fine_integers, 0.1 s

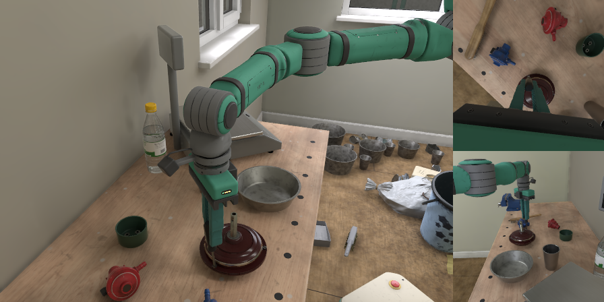R 25 762 128, -1 0 -100, 100 -9 -1, 17. Camera -455 1011 637, 75 -43 -50, -50 -87 1
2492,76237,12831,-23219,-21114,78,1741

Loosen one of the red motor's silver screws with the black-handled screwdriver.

2573,76069,12607,-23244,-21135,65,817
